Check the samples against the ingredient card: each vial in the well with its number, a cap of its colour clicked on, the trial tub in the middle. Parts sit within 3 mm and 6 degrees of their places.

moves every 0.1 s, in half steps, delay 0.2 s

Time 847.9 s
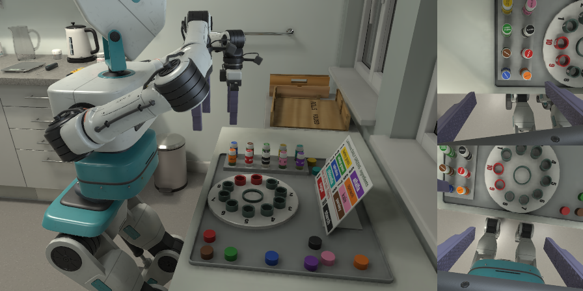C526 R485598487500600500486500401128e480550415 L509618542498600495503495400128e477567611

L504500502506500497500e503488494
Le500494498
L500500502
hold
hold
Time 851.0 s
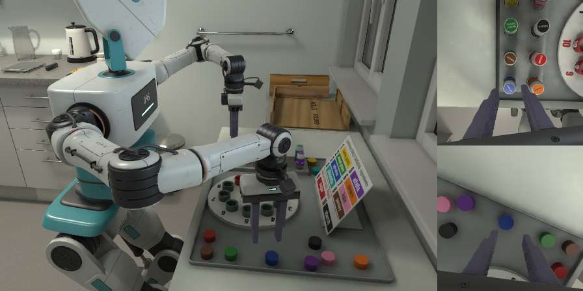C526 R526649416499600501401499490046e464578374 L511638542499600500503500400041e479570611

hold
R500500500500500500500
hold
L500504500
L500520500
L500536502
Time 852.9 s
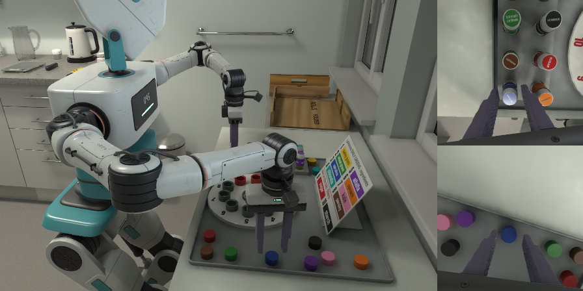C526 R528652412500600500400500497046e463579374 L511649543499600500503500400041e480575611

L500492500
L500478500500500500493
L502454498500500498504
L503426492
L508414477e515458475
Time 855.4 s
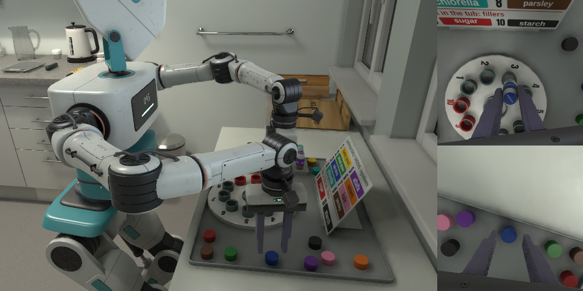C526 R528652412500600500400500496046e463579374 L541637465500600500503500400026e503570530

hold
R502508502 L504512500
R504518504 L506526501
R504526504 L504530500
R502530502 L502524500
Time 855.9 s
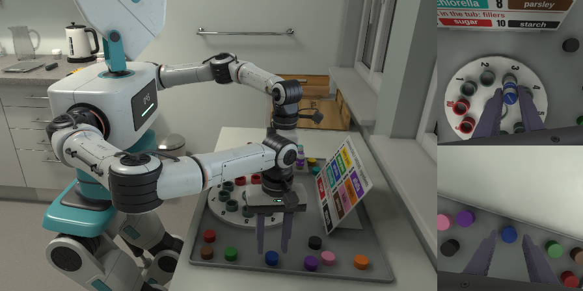C526 R528653412500600500400500497046e464579374 L541638465500600499503500400026e503570530

R500528500 L500522500
R500522500 L500522500
R500514502 L500518500
R500508500 L500512500
hold
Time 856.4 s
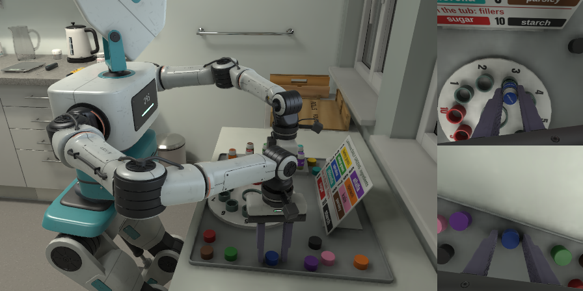C526 R529660413500600500400500497046e465582374 L542645465500600499503499400026e504574530

hold
R500500500500500500460 L500500500500500500510
R500500500500500500460 L500500500500500500508
R500500500500500500460
hold
R500500500500500500468
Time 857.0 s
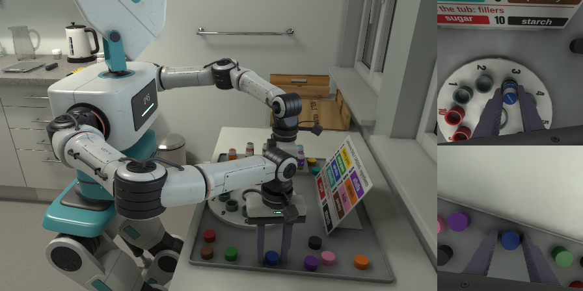C526 R529660413500600500400500497041e465583374 L542646465500600500503500400027e504575530

hold
R500498502 L500498500
R500488502 L500486500
R501476508500496500500 L500472502
R506470523500484500500 L501450508
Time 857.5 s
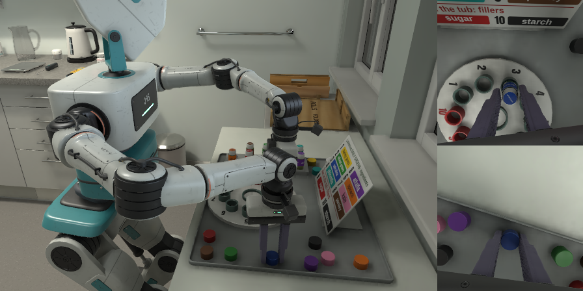C526 R529660413500600500400500497032e465583374 L542646465500600500503500400034e504575530

R510468537500474500500 L504436519500500500506
R511468547500468500500e524482525 L509442545
R513468552500466500500e525478529 L515462572
R513470552500466500500 L519486590e510484581
R513470552500466500500 L520504597e508490583
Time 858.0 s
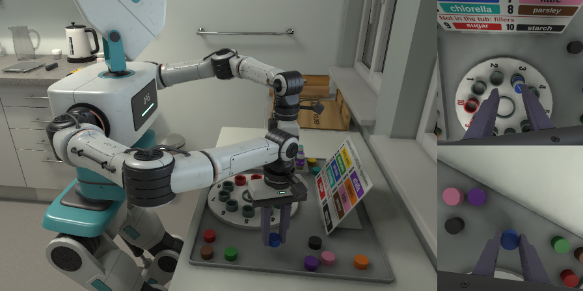C526 R531652421500600500403500476032e468579378 L543632472500600500503500400040e504568535

R513472552500466500500 L520512599
R515472554500464500500 L518516598
R515472552500464500500 L520518601
R513474552500466500500 L520518599
R513474552500466498500 L519516592
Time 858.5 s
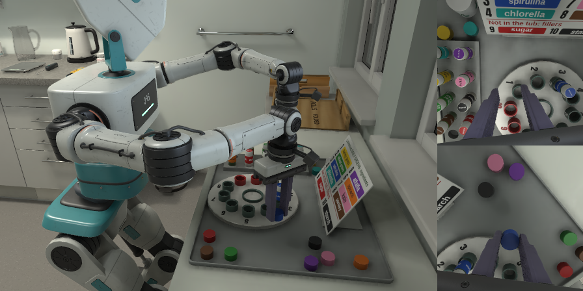C526 R535644436500600500417500445032e476575387 L549634499500600499503499400040e505566558

R513474552500466498500 L516514580
R513476552500466500500 L512510562
R513478552500464500500 L508506541
R513480552500464500500 L504502521
R513484552500466500500
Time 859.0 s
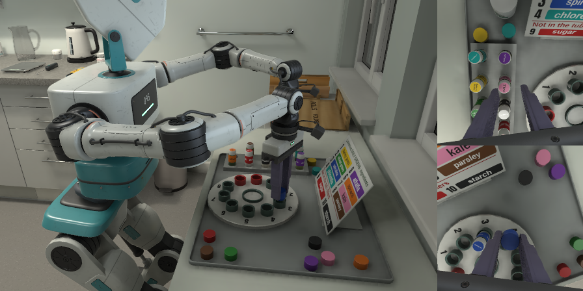C526 R538637450500600500439500421032e482572399 L553638520500600499503499400040e502569576

R513490548500468500500
R512496541500472498500
R509508531500480498500
R504516519500488500500
R501514508502494500500
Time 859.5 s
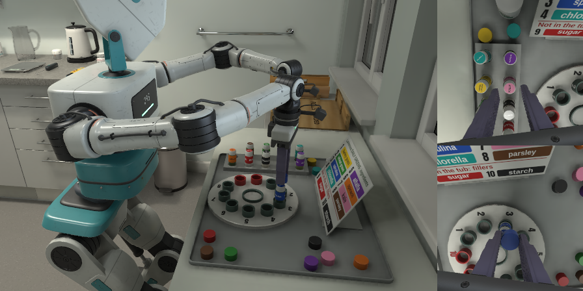C526 R541634463500600500465500406032e486571411 L553638522500600500503500400040e502569577

hold
hold
hold
R500508502
R498518502
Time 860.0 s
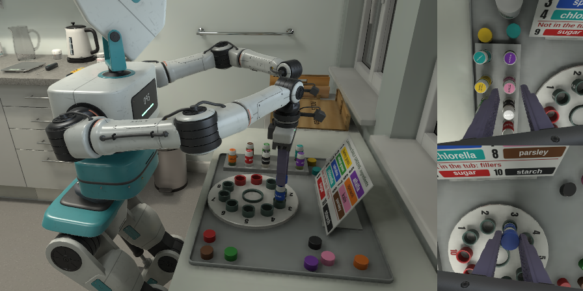C526 R542636465500600501469501405032e487573412 L553638522500600500503500400040e502569577

R498522502
R500520500
R500520500
R500522500
R500522500
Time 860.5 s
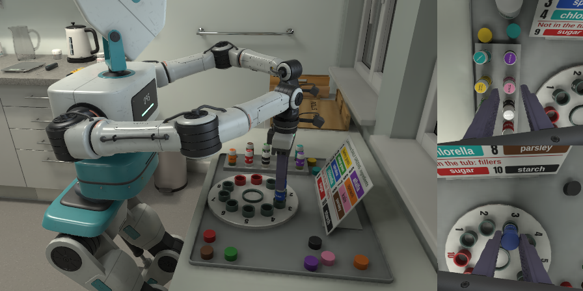C526 R541641465500600501469501405032e487575412 L553638522500600500503500400040e502569577

R500520500
R498524500
R500530502
hold
hold
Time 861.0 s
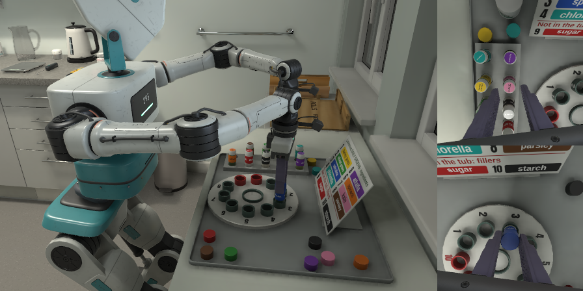C526 R541643465501600501469501405032e487576412 L553638522500600500503499400040e502569577

R498512500
R498498500
R498484500
R498472500
R500478500
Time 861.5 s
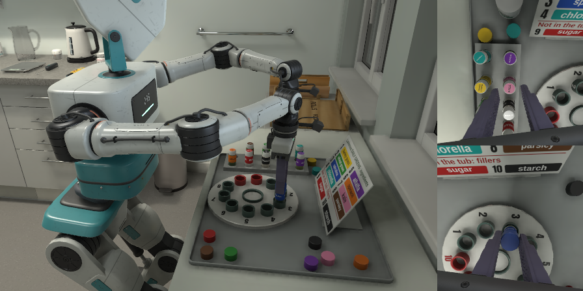C526 R541643465500600501469501405032e487576412 L553638522500600500503500400040e502570577

hold
hold
hold
R500504500 L502520500
R500512500 L502538500
R500516500 L502548500
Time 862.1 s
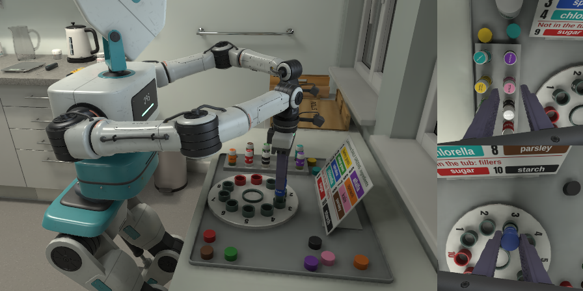C526 R541640465500600501469501405032e487575412 L553638522500600500503500400040e502569577

R500514500 L500544500
R500510500 L500532502e502510500
R500506500 L500518502
L500508500
hold
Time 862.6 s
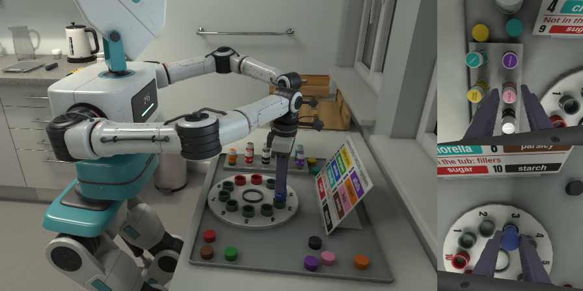C526 R541643465500600501469501405032e487576412 L553648522500600500503500400040e503574577

hold
R500500500498500500510 L500500500500500500480
R500500500498500500508
hold
hold
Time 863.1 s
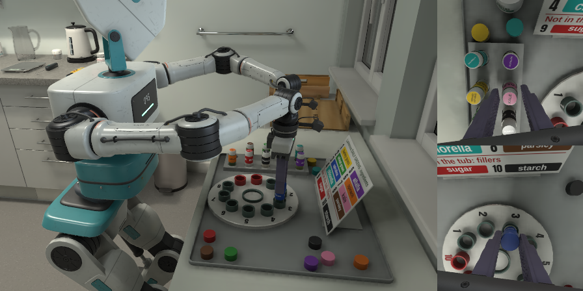C526 R541643465500600500469500405032e488576412 L553649522500600500503500400040e503574577

hold
hold
R500498500 L500498500500500500494
R500488500 L500488500
R500476498 L498474498
R506466484 L487462489
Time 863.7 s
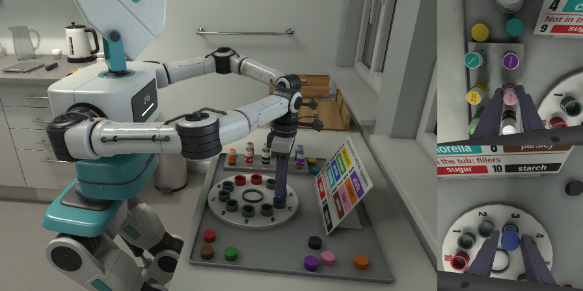C526 R541643465500600500469500405040e488576413 L553649522500600500503500400026e503574577

R514462465500500498506 L474456477
R524474438498500496500 L454462459
R533492417499500494500 L437472443
R535510409499500494500 L428484436e502480480
R535518409497500492500 L426490434e502478476
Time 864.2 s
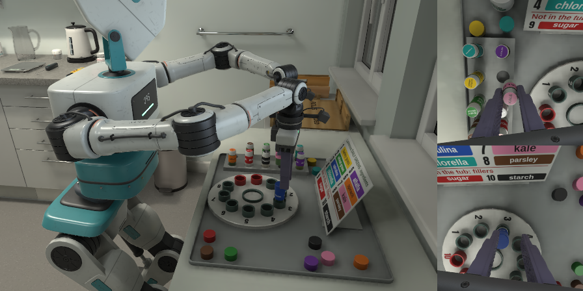C526 R544635458502600499469500405045e486573409 L548640517500600499504499400026e502570577

R535524409497500492500 L424494434
R537526409497500494500 L426496434
R535530409497500494500 L426498434
R535532413497500492500 L426498434
R532532421 L426498434
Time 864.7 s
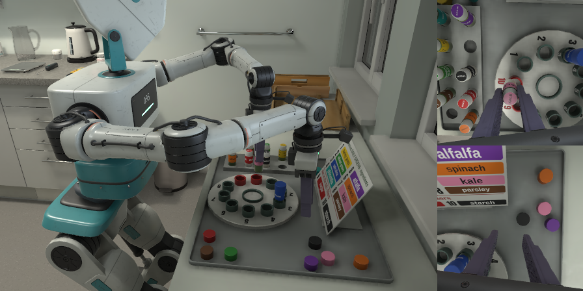C526 R554640433508600497469500405046e482576399 L527637499500600500504500400026e503565570

R527534432499500494500 L426498434
R519532456 L432498441e500484446
R511526473 L441498448
R505514490498500498500 L456500461
R502504498 L471500473
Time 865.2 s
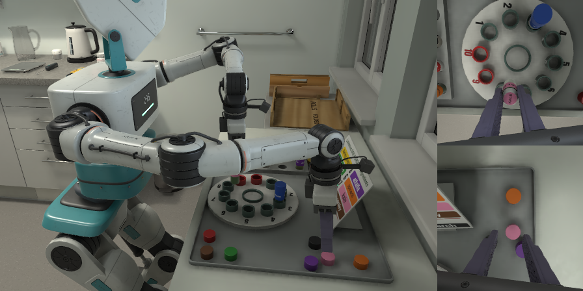C526 R562649413513599496469501405046e481581395 L507637481500600500504500400026e504561556

L485498486
hold
L500500500
hold
R500502500 L500502500
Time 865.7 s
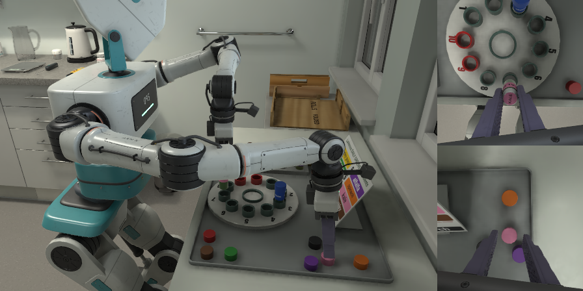C526 R563651412514599496469500405046e481582394 L500636475500600500504500400026e504560549

R500508502 L502514498
R500518502 L504526496
R500528502 L504528498
R500532500 L502526500
R500528500 L500524500
R500522500 L500522500
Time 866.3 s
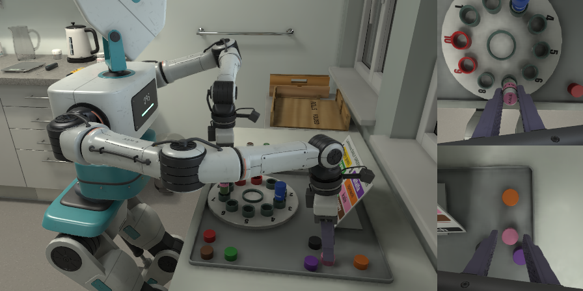C526 R563654412514599496469500405046e481584394 L501641474500600500503500400026e505563549

R500516500 L500518500
R500510500 L500512500
hold
hold
R500500500500500500460 L500500500500500500510
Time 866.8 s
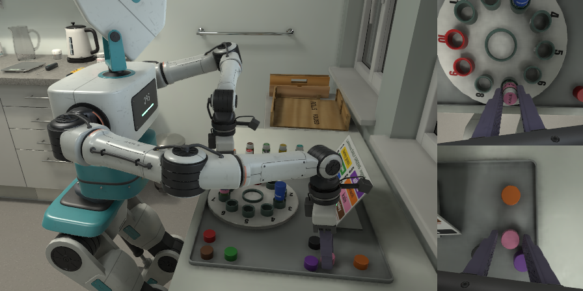C526 R563660412514599496470500405046e481586395 L501646474500600500504500400026e505565548

R500500500500500500460 L500500500500500500508
R500500500500500500460
R500500500500500500466
hold
hold
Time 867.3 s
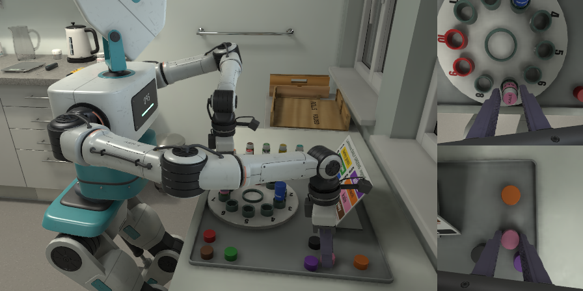C526 R563660412514599496469500405032e481586395 L501646474500600500504500400036e505565548

R500498500 L500498500
R500486500 L500486500
R496472504 L502468502
R482456520 L505446509
R464446539e486460478 L512432519500500500506
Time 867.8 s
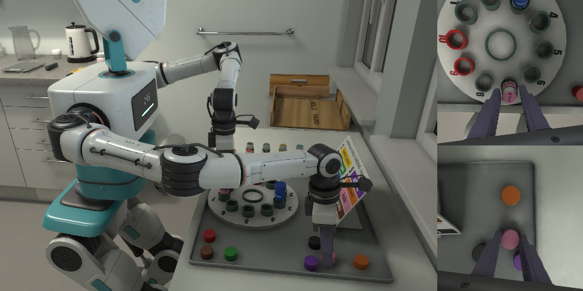C526 R563658412514599496469500405032e481586395 L501644474500600500503500400034e505565548

R446448553e483460474 L529442547
R435458564 L543464571
R430470571 L552488586e490498579
R428476573 L555504590
R428480573 L557510592
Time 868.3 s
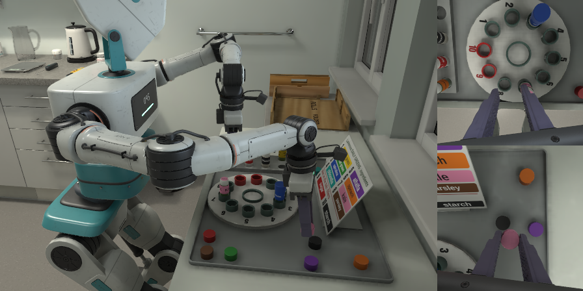C526 R550645425515599495470500405032e476577388 L508631486500600499503499400040e503559559

R428480573 L557514592
R428482573 L557514592
R428484575 L557514590
R428484575 L557514590e478514554
R428484575 L557514590e477512550
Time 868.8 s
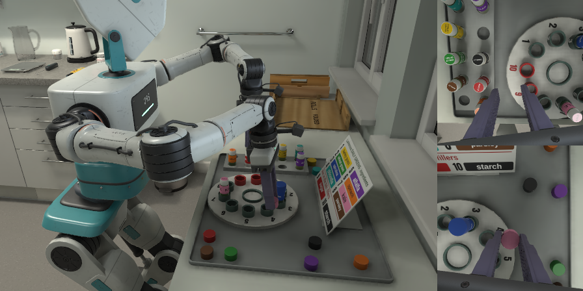C526 R530640445515599495469500405032e475573387 L524634512499600499503499400040e499564581

R428484573 L554512584e480512540
R428486573 L548512577
R433488568 L536508560
R442492560 L524506539
R455498546 L512502517
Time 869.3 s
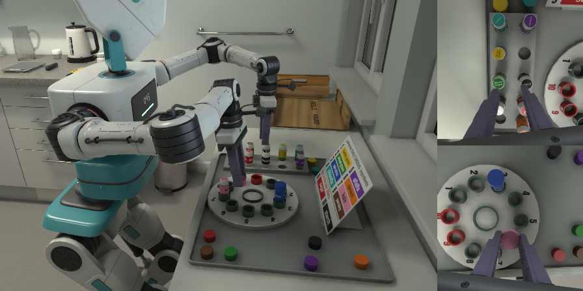C526 R510636465515599495469500405032e479568395 L538637535499600499503499400040e493568594

R471504529
R486504515 L500500500
L500500500
hold
R500500500
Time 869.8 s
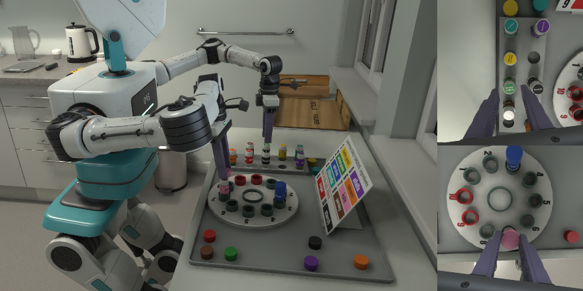C526 R501635474515599495469500405032e482566403 L540638538500600500503500400040e492569596

R500502500e498494500
R498510502
R496518504
R496520504
R498520502
R500522500
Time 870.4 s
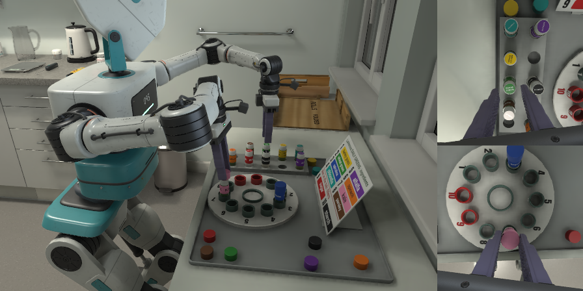C526 R501638475514599495470500405032e482567403 L541638538500600500503500400040e492569596

R500522500
R500522500
R500522500
R500528500
R500530500
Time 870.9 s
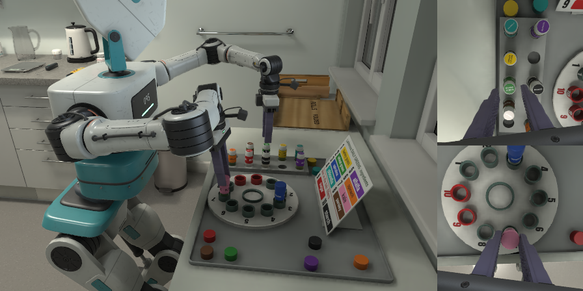C526 R501642475515599495469500405032e483569403 L540638538500600500503500400040e492569596

R498530500 L502502502
R500522502
R500506500
R500490500
R498478500 L502500498
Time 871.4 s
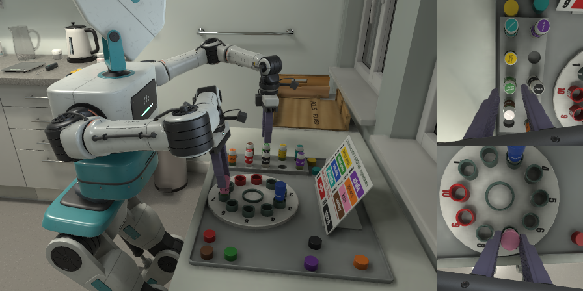C526 R501644475516599495469500405032e484570404 L540638539500600500503500400040e492570596

R500468500 L500498498
R500480500
hold
hold
R500506500 L500518500
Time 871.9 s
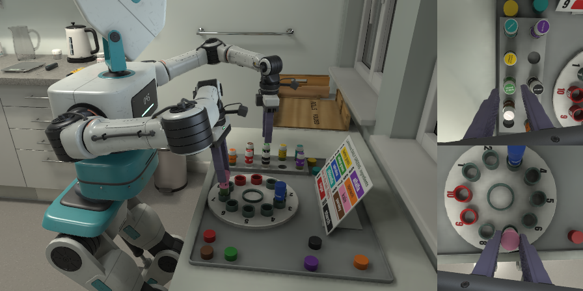C526 R501639475514599496470500405032e483568403 L541638538500600500503500400040e492570596

R500514500 L500538500
R500520500 L500548502
R500520500 L500546500
R500514500 L498532500
R500508500 L500518500
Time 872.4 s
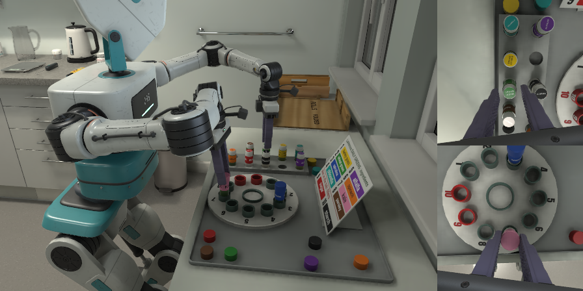C526 R501642475515599495469500405032e483569403 L541644539500600500503500400040e493572596

L500508500
hold
hold
R500500500500500500510 L500500500500500500480
R500500500500500500508
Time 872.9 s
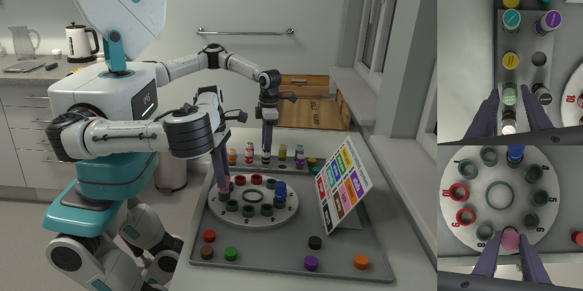C526 R501644475515599496469500405032e483570403 L540649539500600500503500400040e493574596

hold
hold
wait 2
R500498500 L500498500500500500493
R500488500 L500488500500500500504
R500474496500502500500 L500472500
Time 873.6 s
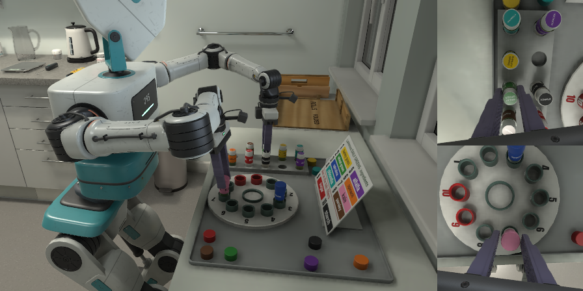C526 R501644475515599496470500405040e483570403 L540649539500600500503500400027e493574596

R500460484500510502500 L500448498e496474498
R501456470502520504506 L501428492e499466492
R503468454502528504500 L503420474500502500500e506464479
R504488444502534504500 L503424454500504500500
R502502440502536504500 L503444430502506500500
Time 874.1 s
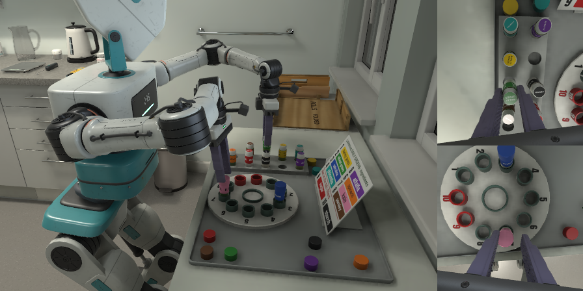C526 R501636471513599495462500407040e481566400 L541639538500600499503499400027e492570596

R502508440502536504500 L505468412500506500500
R502512440502536502500 L506490404500508500500
R502516440504536502500e466504454 L506506402500508500500
R504518440504536504500e468508459 L506516402498508500500
R504520440504536504500 L506522404498508500500
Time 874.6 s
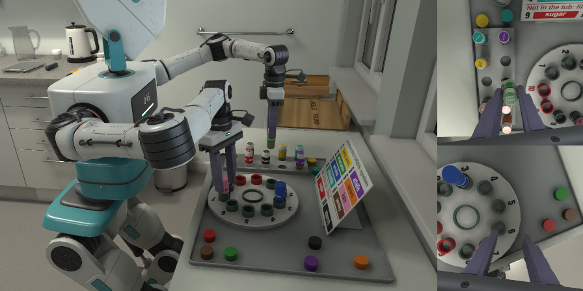C526 R502636455508599494434500425046e474568388 L542626518500600500498500400027e499563580

R502522440502536502500 L506524404498508500500
R502522440502534502500 L506524406500508498500
R504520440504534502500 L505524414500508498500e506508418
R504522440504536502500 L506524424498506498500
R502524440504536500500 L504522446498504500500
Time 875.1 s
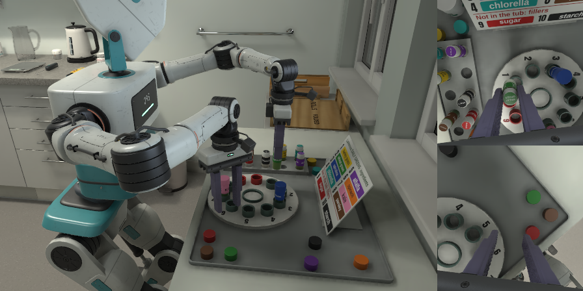C526 R502641439503600495412500452046e464572376 L543632492499600500490500400027e505566556

R502524442504536500500 L501518466
R502522446502534500500 L502510484
R503522450502530500500 L500504496500502498500
R504522462502522500500
R500518476502514500500
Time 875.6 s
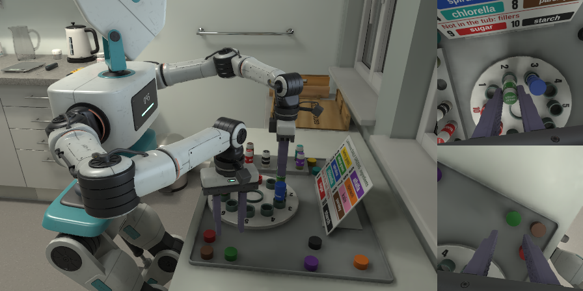C526 R503648423500600499401500484046e453577367 L544637478499600500487500401027e506569543

R499510488500506500500
R500502496500502500500 L500498500
hold
hold
R500508502 L502514500
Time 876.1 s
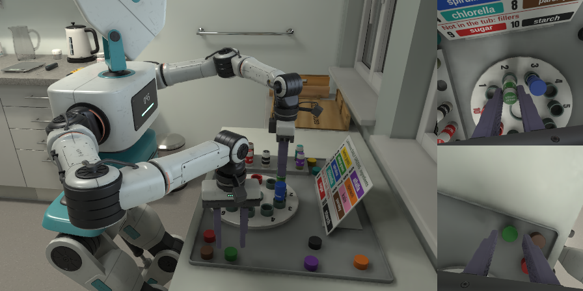C526 R504651416500600500400500496046e449579364 L544637478500600500486500401027e506569543

R502518502 L504526498
R502526502 L504530498
R500530500 L500524500
R500528500 L500524500
R500522500e504502502 L500522500
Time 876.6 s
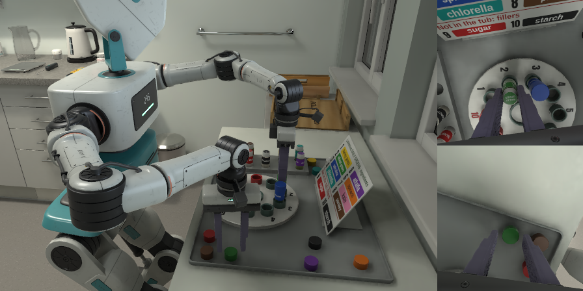C526 R504656417500600500400500496046e450580364 L545642478500600500486500401027e506571542

R500516500 L500518500
R500508500 L500510500
R500504500 L500506500
hold
hold
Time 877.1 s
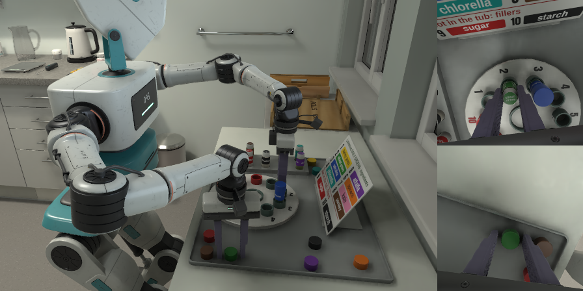C526 R504660417500600500400500496046e451581365 L545646478500600500486500401027e507573542

R500500500500500500460 L500500500500500500510
R500500500500500500460 L500500500500500500508
R500500500500500500460
hold
R500500500500500500490
R500500500500500500490
R500498500500500500490 L500496500
